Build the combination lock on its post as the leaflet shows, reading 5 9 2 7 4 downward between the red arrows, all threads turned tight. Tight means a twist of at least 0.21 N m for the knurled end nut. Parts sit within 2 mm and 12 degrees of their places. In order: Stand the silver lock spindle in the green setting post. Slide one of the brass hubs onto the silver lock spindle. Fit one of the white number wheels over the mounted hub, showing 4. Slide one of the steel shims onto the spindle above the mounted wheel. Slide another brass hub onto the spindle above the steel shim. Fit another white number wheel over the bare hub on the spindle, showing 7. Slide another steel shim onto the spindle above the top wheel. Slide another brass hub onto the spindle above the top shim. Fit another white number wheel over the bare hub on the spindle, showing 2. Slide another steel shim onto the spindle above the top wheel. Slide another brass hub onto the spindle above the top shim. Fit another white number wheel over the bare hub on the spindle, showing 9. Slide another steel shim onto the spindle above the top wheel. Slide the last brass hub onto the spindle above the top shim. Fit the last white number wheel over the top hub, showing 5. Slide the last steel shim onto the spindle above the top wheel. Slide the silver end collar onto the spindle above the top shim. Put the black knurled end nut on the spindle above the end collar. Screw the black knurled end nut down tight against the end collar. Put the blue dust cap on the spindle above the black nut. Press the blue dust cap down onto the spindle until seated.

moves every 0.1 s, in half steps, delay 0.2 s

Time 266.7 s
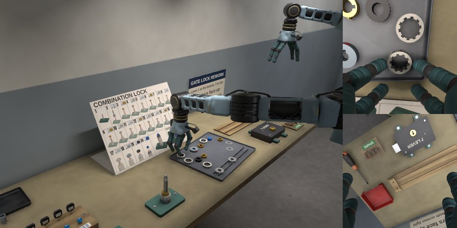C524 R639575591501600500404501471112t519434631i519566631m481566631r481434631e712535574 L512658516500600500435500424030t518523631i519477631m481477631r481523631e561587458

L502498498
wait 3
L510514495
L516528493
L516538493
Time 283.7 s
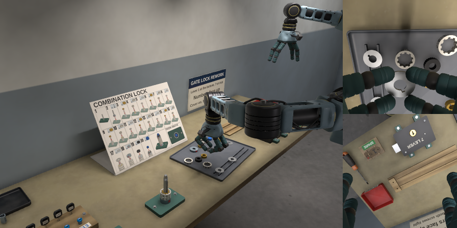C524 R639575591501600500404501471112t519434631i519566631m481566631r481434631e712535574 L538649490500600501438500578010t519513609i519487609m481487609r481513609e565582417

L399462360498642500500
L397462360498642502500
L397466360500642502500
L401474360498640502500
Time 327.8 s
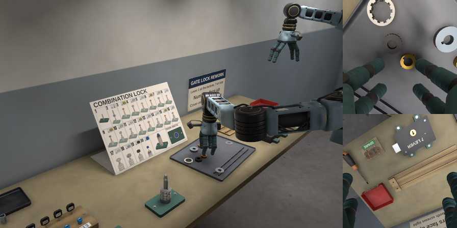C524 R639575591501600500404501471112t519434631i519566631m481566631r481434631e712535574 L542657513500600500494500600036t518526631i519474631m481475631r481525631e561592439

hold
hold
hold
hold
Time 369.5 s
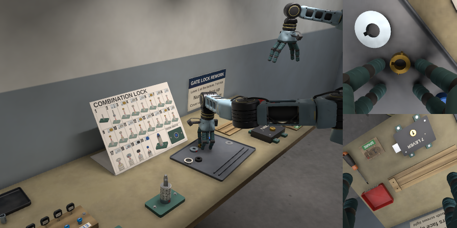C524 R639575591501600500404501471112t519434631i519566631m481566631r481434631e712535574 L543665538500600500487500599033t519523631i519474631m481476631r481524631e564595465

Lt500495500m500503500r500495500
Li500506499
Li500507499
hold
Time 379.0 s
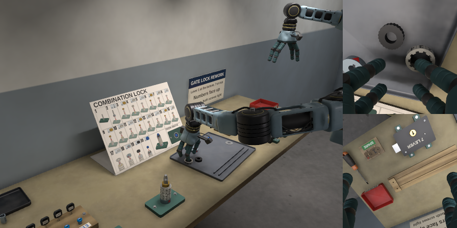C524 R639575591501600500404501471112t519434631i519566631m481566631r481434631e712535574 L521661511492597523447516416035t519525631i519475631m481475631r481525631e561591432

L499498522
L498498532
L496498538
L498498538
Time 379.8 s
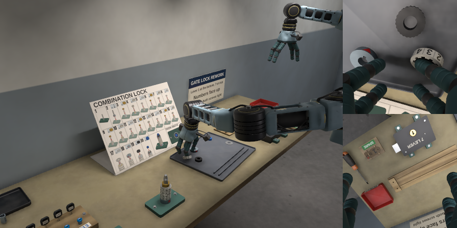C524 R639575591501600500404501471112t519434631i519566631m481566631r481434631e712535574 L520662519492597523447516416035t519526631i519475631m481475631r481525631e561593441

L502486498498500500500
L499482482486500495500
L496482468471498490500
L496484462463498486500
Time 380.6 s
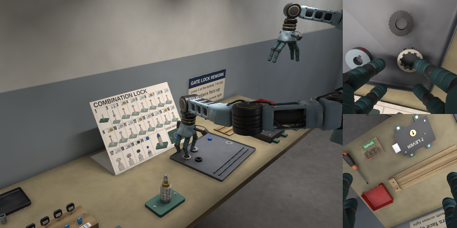C524 R639575592501600500404501471112t519434631i519566631m481566631r481434631e712535574 L519658514499600503449502414034t519525631i519475631m481475631r481525631e560591448

hold
L502498498
hold
hold
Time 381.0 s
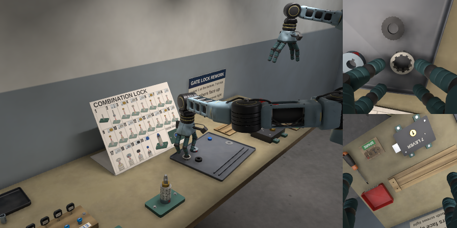C524 R639575591501600500404501471112t519434631i519566631m481566631r481434631e712535574 L519658513500600500449500414034t519525631i519475631m481475631r481525631e560590450

hold
L502498498
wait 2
L505514492500520500500
L509530487500536500500
L511540487500538500500
L509538491500526500500
L506526494
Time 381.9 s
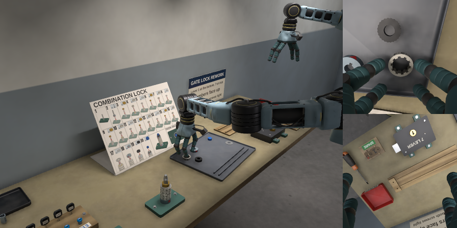C524 R639575591501600500404501471112t519434631i519566631m481566631r481434631e712535574 L519661512500600500440500420034t519525631i519475631m481475631r481525631e560592448

hold
hold
Lt500501500
hold
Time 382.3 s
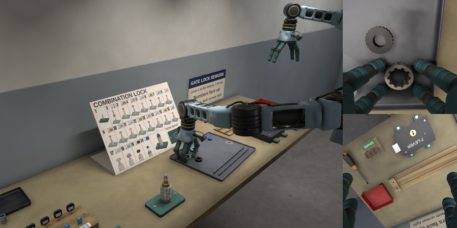C524 R639575591501600500404501471112t519434631i519566631m481566631r481434631e712535574 L520665511500600500434500425034t519525631i519475631m481475631r481525631e561593448

hold
Lt500489500i500512500m500512500r500489500
hold
Lt500492500i500509500m500508500r500492500
Lt500497499i500511497m500506498r500494498
Lt500495497i500515494m500511495r500490496
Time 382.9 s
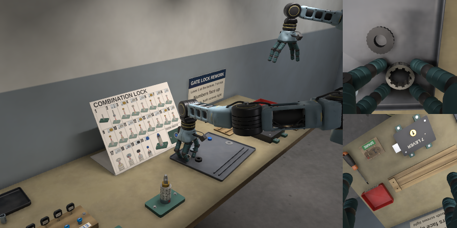C524 R640575592501600500404501471112t519434631i519566631m481566631r481434631e712535574 L520664512500600500433501425022t519516631i519478632m481483631r481517631e561593448

Lt500492497i500517494m500515494r500487495
Lt500493497i500510496
Li500508497
L502488498m500512495
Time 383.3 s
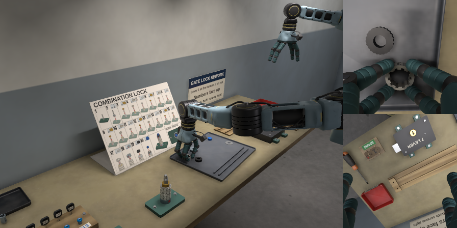C524 R639575591501600500404501471112t519434631i519566631m481566631r481434631e712535574 L520665511500600500433500425013t519514630i519485630m481486630r481514630e561593448

L500464496500500500500
L495438480500512500500
L487418451500532500500
L478412415500554500500
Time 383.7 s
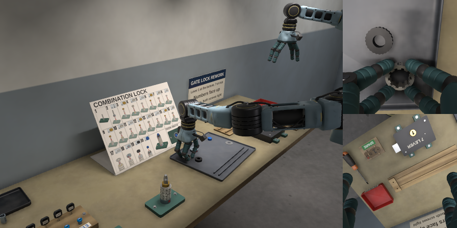C524 R639575591501600500404501471112t519434631i519566631m481566631r481434631e712535574 L520662511500600500433500426012t519514629i519485630m481486630r481514630e560591447

L469418386500572500500
L463426368500584500500
L459432358500590500500
L459434356498592500500
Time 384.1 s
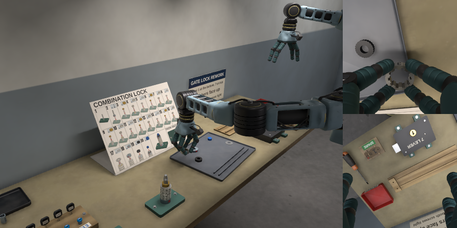C524 R639575591501600500404501471112t519434631i519566631m481566631r481434631e712535574 L515648495500600501412500453012t519514629i519485630m481486630r481514630e561586433

L458434354498594500500
L458438354498590500500
L458448352498586500500
L461464358498574500500
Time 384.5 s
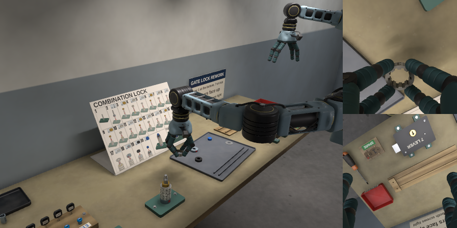C524 R639575591501600500404501471112t519434631i519566631m481566631r481434631e712535574 L508638473500600501400500502012t519514629i519485630m481486630r481514630e564584420

L466482372498558500500
L473494396498542500500
L481500423498528500500
L489500451500518500500
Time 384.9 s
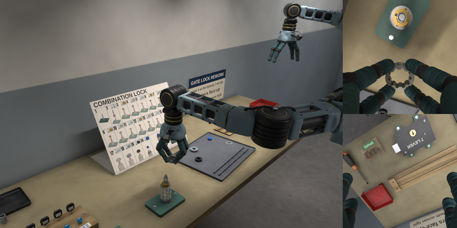C524 R639575591501600500404501471112t519434631i519566631m481566631r481434631e712535574 L502634454501600501406500534012t519514629i519485630m481486630r481514630e567583412

hold
hold
L502498496498500502500
hold
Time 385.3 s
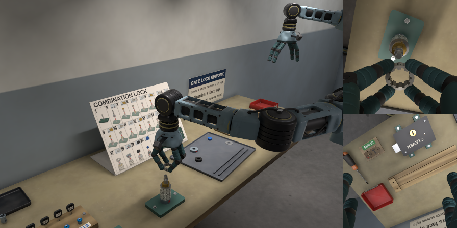C524 R639575591501600500404501471112t519434631i519566631m481566631r481434631e712535574 L500634446501600501410500544012t519514629i519485630m481486630r481514630e568583411

L504498500
Li501507498
hold
hold
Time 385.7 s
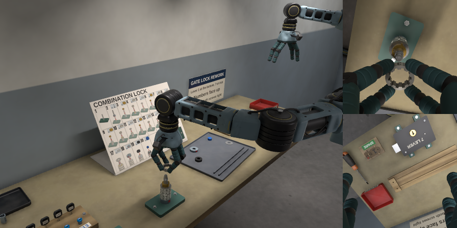C524 R639575591501600500404501471112t519434631i519566631m481566631r481434631e712535574 L500634445500600500410500544012t519514629i519485630m481486630r481514630e568583411

hold
L495506484500508498500
L488516469502514496500
L488526469506514496500
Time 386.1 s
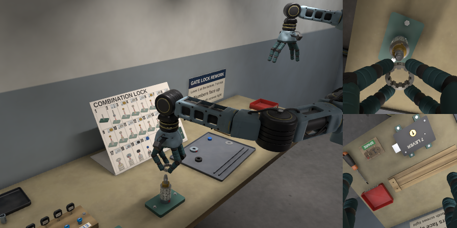C524 R639575591501600500404501471112t519434631i519566631m481566631r481434631e712535574 L500634445500600500410500544013t519514629i519485630m481486630r481514630e568583411

L493532478512508493500
L497536486516504493500
L499536492518502493500
L500530494516500495500
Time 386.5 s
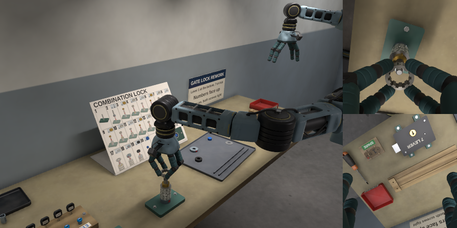C524 R639575591501600500404501471112t519434631i519566631m481566631r481434631e712535574 L498638441504600504413501549013t519514629i519485630m481486630r481514630e568584412

L502524496512500495500
L502516498
L502512500
L504506504
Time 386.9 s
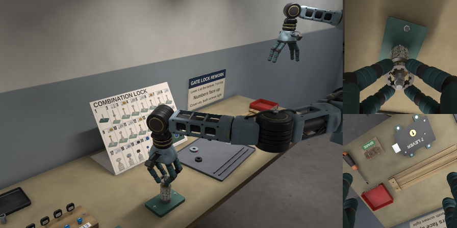C524 R639575591501600500404501471112t519434631i519566631m481566631r481434631e712535574 L497644440507599511413501550013t519514629i519485630m481486630r481514630e567585413

L506504506498500502500
L509502507486500507500t499494498i501508498m501513495r501489495
L509504507475500512500
L504504506477500512500
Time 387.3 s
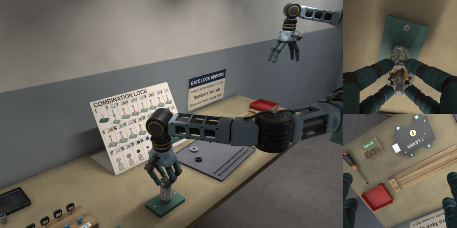C524 R639575591501600500404501471112t519434631i519566631m481566631r481434631e712535574 L498645441507599512413501550013t519514629i519485630m481486630r481513630e567585412

hold
L502500500494500504500
Li501508497m501513494r501490496
hold
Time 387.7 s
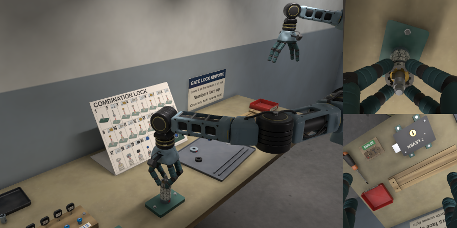C524 R639575591501600500404501471112t519434631i519566631m481566631r481434631e712535574 L498646441502600500413501550013t519514629i519485631m481486630r481513629e568585412

hold
L504502500500498500500t500496499i501506498m501510496r501493497
L504506500t500499499i500502499m500503499r500497499
Lt500501500i500499500m500499500r500501500
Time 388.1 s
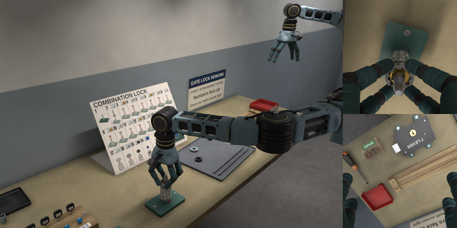C524 R639575591501600500404501471112t519434631i519566631m481566631r481434631e712535574 L498646441502600500413501550013t519514630i519485631m481486630r481513629e568585412

L502498500t500503500i500497500m500497500r500503500
L502474500500502500500t500505500i500495500m500495500r500505500
L504446504t500510501i500490500m500490500r500510501
L515418517t499510501i500490500m500489501r500511501
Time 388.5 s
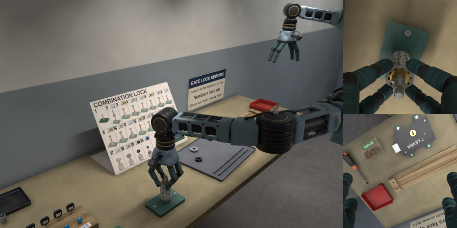C524 R639575591501600500404501471112t519434631i519566631m481566631r481434631e712535574 L498646441502600500413501549019t519517630i519482631m481483630r481516630e568585412

L528404536502504502500t500506501i500494500m500493501r500507501
L551424571504506502500i500498500
L571458604506510502500
L586492627508510499500e502494498
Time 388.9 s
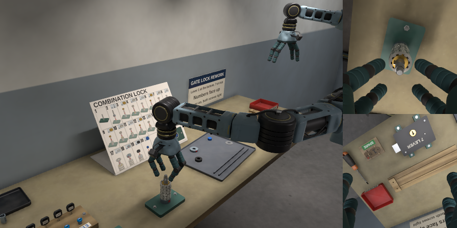C524 R639575591501600500404501471112t519434631i519566631m481566631r481434631e712535574 L500635445501600501414501551036t519526631i519473631m481474631r481525631e569583410

L593514638510510499500
L595526640510508499500
L597532642510506499500
L599534642510506499500
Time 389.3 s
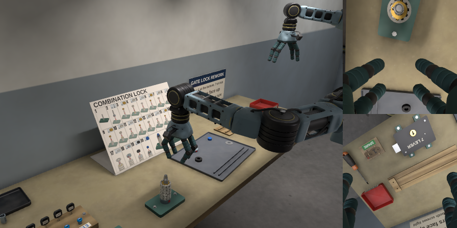C524 R639575591501600500404501470112t519434631i519566631m481566631r481434631e712534574 L512633464500600504417498555037t519526631i519473631m481474631r481526631e569582410

Re498500498 L599534642510506499500e477504548
L599534642512506499500e474504556
L597534642512506499500e474506566
L597534642512506499500e473508578
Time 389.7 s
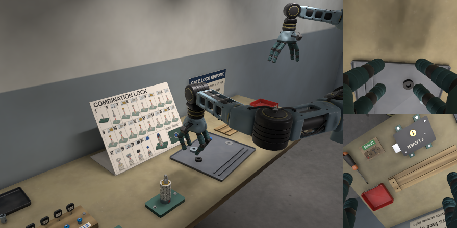C524 R639575591501600500404501471112t519434631i519566631m481566631r481434631e712534574 L529639489500600509419494558037t519526631i519473631m481474631r481526631e565584417

L597534642510506499500
L597534642510506499500
L597536642510506499500
L597536642512506499500
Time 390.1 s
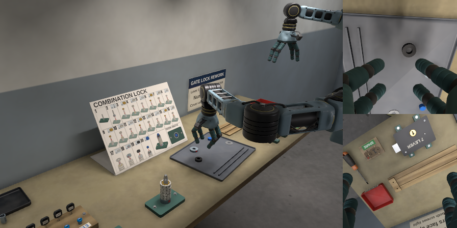C524 R639575591501600500404501471112t519434631i519566631m481566631r481434631e712534573 L542644509500599514420492560037t519526631i519473631m481474631r481526631e561585430

L597536642512506499500
L597534640512506499500
L595534636510506499500e514520623
L586534623510506499500e519518613
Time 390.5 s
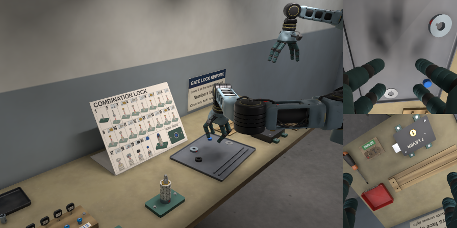C524 R639575591501600500404501471112t519434631i519566631m481566631r481434631e712534573 L556649532501598519422489562037t519526631i519473631m481474631r481526631e560588447

L573534601
L553530573506504502500
L535524548506502502500
L520514527
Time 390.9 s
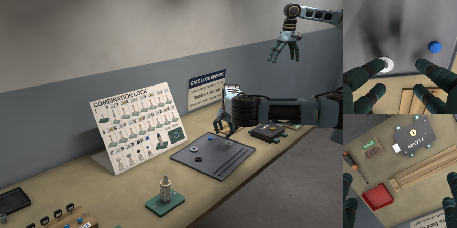C524 R639575592501600500404501471112t519434631i519566631m481566631r481434631e712535573 L570655552501597523424486564037t519526631i519473631m481474631r481526631e563591463

hold
hold
hold
L502500498
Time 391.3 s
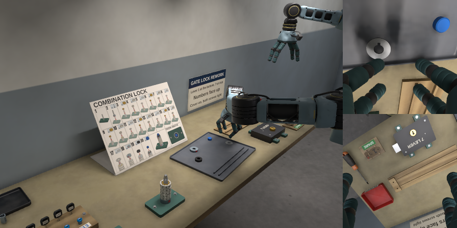C524 R639575591501600500404501471112t519434631i519566631m481566631r481434631e712535573 L572657556501597525425485564037t519526631i519473631m481474631r481526631e564592466

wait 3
L500500498
hold
hold
L497512492
L495526486
L495532486
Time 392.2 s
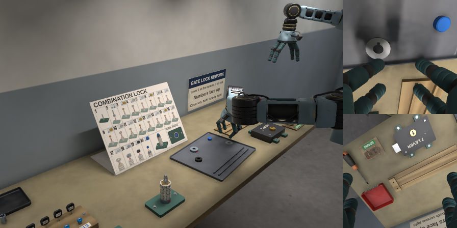C524 R639575592501600500404501471112t519434631i519566631m481566631r481434631e712535573 L572657555501597525425484564037t519526631i519473631m481474631r481526631e564592466

L497528490
L500520494
hold
L498506496
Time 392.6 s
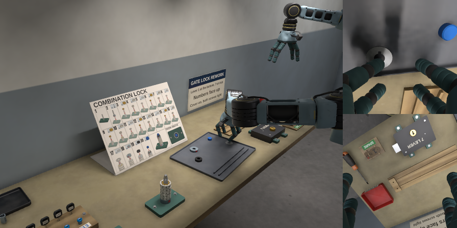C524 R639575591501600500404501471112t519434631i519566631m481566631r481434631e712535573 L571662554501597525425485564037t519526631i519473631m481474631r481526631e564594465

L494502494
L487500489
L483500483
L483500483i500500501
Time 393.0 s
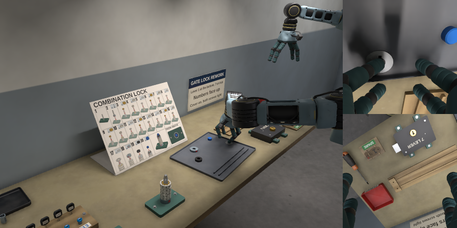C524 R640575592501600500404501471112t519434631i519566631m481566631r481434631e712535573 L571663553501597525425485564036t519526631i519474631m481474631r481526631e564595464

L485500485m500501500
L491494491
L497488492496500500500
L507482488484502501500
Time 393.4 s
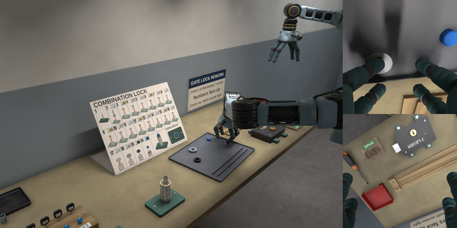C524 R639575592501600500404501471112t519434631i519566631m481566631r481434631e712535573 L568663551501597525424485564036t519526631i519474631m481474631r481526631e563594463

L517478479468502502500
L522478474460504503500
L523480476462502502500
L515486483472502502500
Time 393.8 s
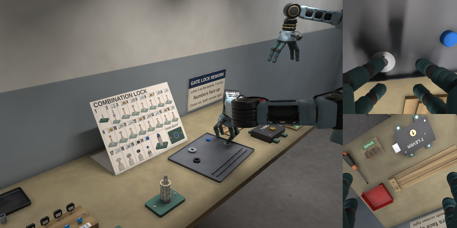C524 R639575591501600500404501471112t519434631i519566631m481566631r481434631e712535573 L569660549501599515425491565036t519526631i519474632m481474631r481526631e564592466

hold
hold
hold
hold
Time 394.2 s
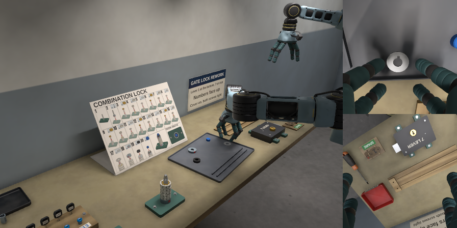C524 R639575592501600500404501471112t519434631i519566631m481566631r481434631e712535573 L571658546500600500426500567036t519526631i519474632m481474631r481526631e566591471

hold
Lt500502501i500498500m500498500r500502501
Lt500511503i500489502m500488502r500512503
Lt500525503i500474503m500474503r500526503
Lt500532500i500466500m500466500r500534500
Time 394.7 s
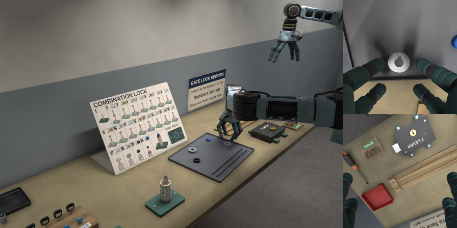C524 R639575592501600500404501471112t519434631i519566631m481566631r481434631e712535573 L571658546500600500426500567043t519530632i519471632m481471632r481529632e566591471

Lt500528497i500470497m500470497r500530497
hold
Lm500491498r500509498
hold
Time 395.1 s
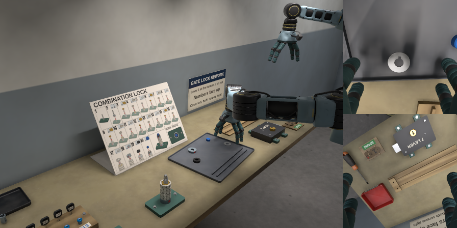C524 R639575592501600500404501471112t519434631i519566631m481566631r481434631e712535573 L571658546500600500426500567111t519564632i519437632m481437632r481563632e566591471

hold
L502500498t499488500i500512500m500512500r500488500
L502502498
L502504498t500489500i500511500m500511500r500489500
Lt500490499i500511499m500510499r500490499
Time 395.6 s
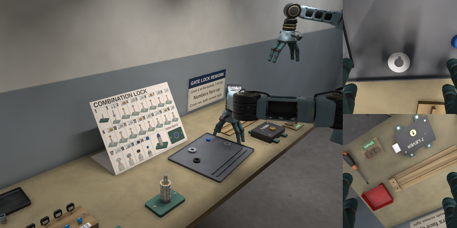C524 R639575592501600500404501471112t519434631i519566631m481566631r481434631e712535573 L571658546500600500426500567098t518556632i519442632m481442632r481558632e566591471

L502504500t500489498i500511499m500511500r500489500
Lt500489493i500511494m500511496r500489496
L502504500t500485485i500513487m500512489r500489489
Lt500485483i500516483m500517482r500484483
